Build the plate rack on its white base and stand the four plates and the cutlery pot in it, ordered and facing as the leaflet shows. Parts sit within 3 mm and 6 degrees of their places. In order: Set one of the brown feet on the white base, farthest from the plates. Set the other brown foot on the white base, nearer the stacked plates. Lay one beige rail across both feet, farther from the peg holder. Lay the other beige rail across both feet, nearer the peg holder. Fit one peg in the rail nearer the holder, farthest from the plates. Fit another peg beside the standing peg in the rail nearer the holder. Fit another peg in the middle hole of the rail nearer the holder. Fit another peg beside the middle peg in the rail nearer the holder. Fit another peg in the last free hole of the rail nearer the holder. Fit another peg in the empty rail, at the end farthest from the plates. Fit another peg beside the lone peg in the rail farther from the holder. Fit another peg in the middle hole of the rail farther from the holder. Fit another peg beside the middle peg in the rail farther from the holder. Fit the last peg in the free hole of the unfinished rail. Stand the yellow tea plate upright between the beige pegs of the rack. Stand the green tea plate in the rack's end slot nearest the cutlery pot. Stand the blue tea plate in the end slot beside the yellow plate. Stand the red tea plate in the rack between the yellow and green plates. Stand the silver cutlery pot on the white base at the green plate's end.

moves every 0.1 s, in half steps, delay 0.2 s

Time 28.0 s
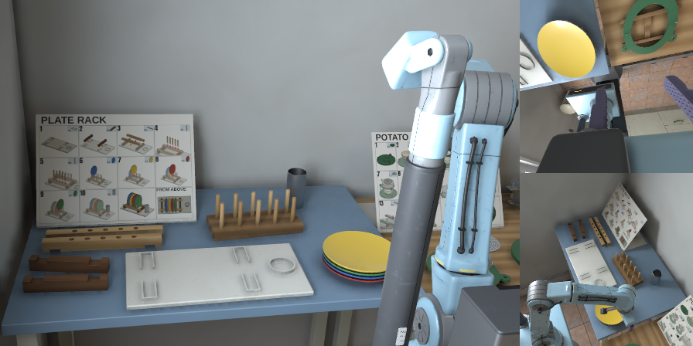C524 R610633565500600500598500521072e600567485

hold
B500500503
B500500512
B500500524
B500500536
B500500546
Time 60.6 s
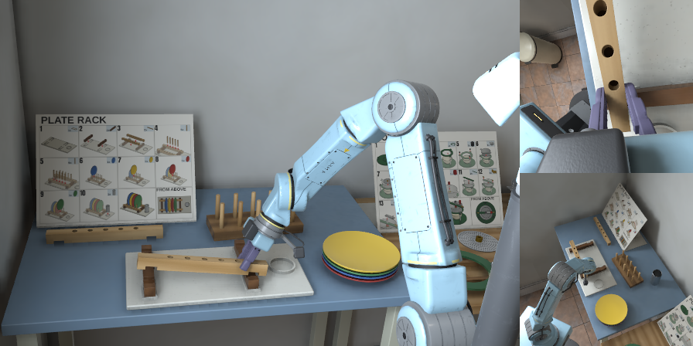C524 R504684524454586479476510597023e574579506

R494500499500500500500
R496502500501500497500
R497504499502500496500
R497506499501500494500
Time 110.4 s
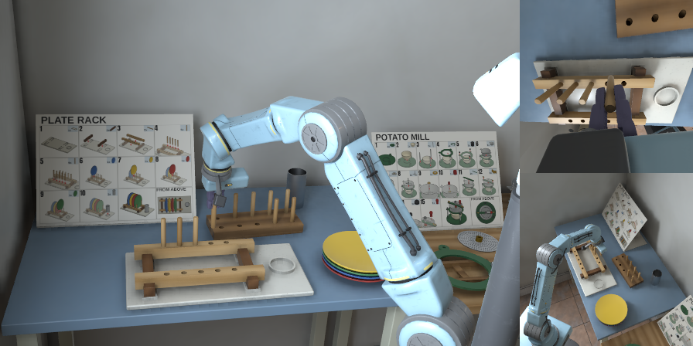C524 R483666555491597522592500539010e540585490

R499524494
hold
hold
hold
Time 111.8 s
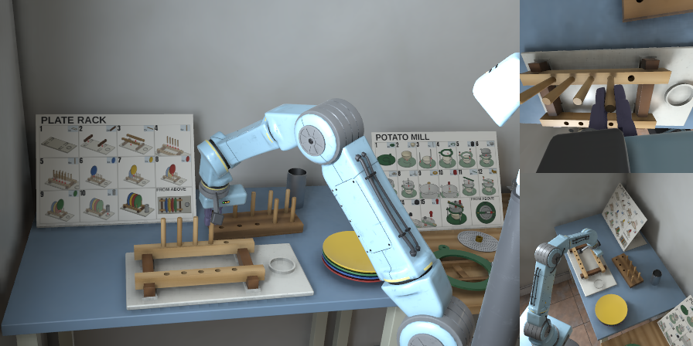C524 R483674554491597521592500539010e538587491

R503510498
R503510498
R504508500
hold
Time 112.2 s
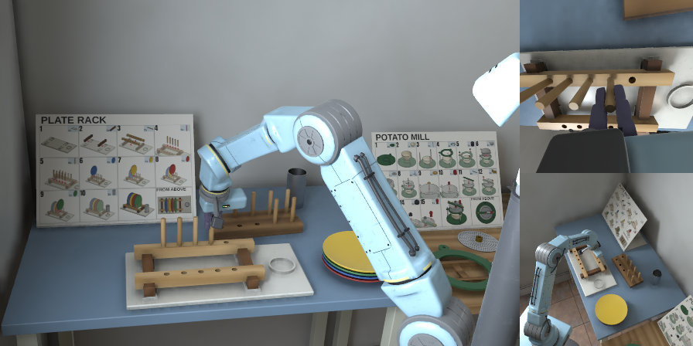C524 R483676554490597522592501539010e538587491

hold
R500500500500500500500
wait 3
R500500500500500500515
R500500500500500500510
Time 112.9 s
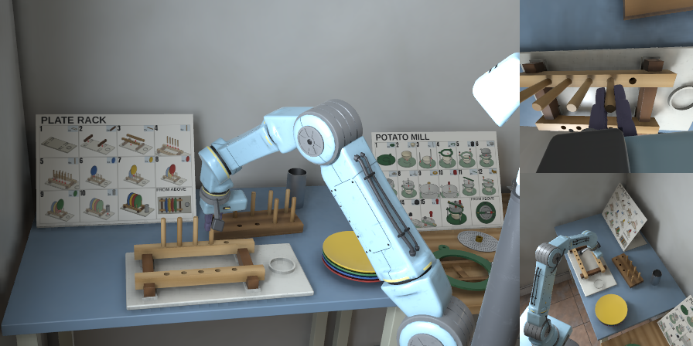C524 R483677554490597522592501539010e538587491

hold
hold
hold
R500484500499500498500
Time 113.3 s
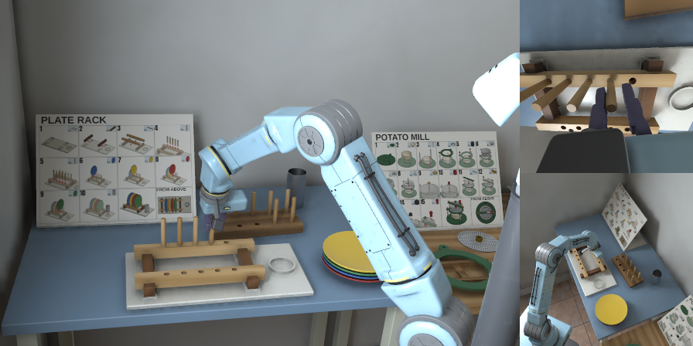C524 R483677554489597522592501539020e538587491

R499462498
R501436506
R505420520499500498503
R513440551
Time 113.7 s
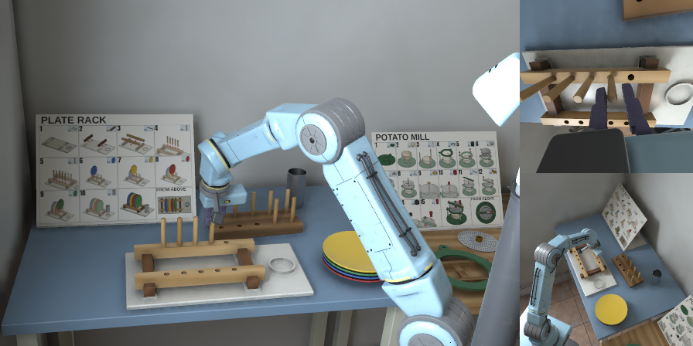C524 R483669554490597521592501539020e540585490

R521478583496500498500
R525504602493500497500
R526510604493500497500
R524510600494500499500
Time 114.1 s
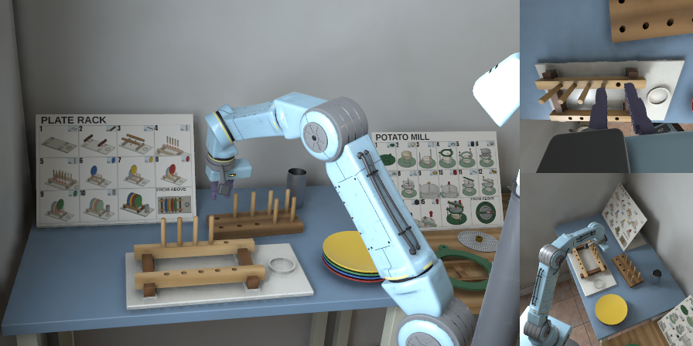C524 R487661571492598518592500539023e540590500

R525512602494500499500
R525518597494500499500
R523526590496500498500
R516538568497500499500
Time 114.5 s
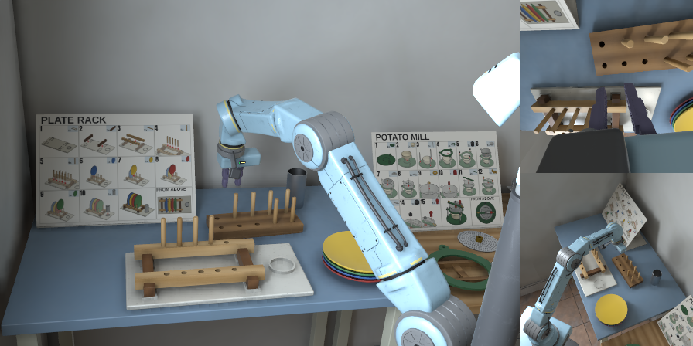C524 R492665595494599513592500539023e539603517

R508544532
R503528508500500500500
R499512503
hold
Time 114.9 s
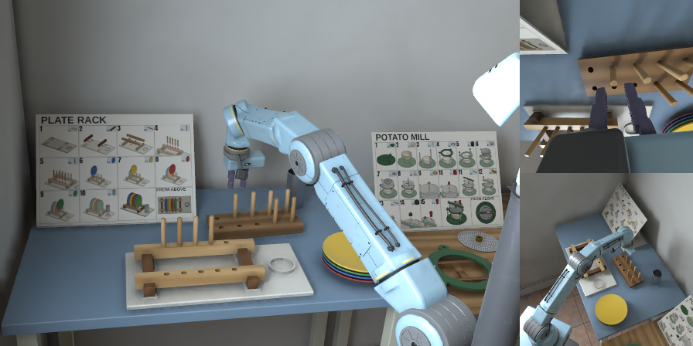C524 R494672602494599512592500539023e539613526

hold
R501512497
R501528497
R503540498
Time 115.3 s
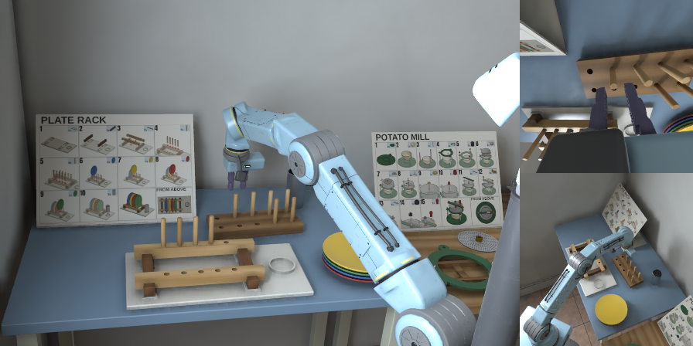C524 R494674602495599512592500539023e539613526

R504546500
R506540501
R504528502
R503512501
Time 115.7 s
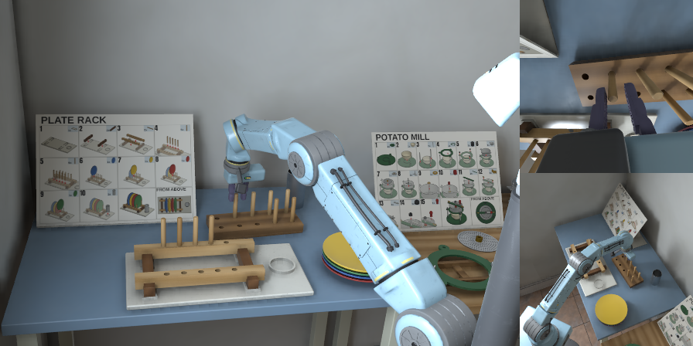C524 R495683602495599512592500539023e538615527

hold
hold
R500500500500500500476
hold
hold
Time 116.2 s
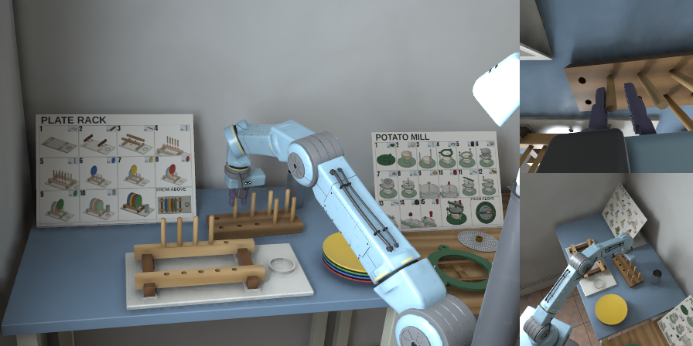C524 R495684602494599512592500539021e538615527

hold
hold
hold
R500496500
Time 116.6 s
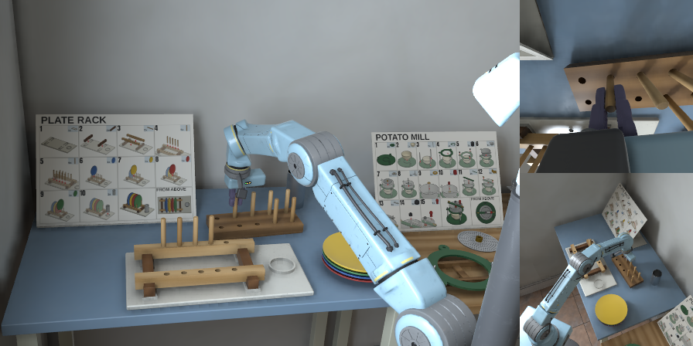C524 R495684602494599512592500539010e538615527

R500478500
R501458497
R499444484
R497442464
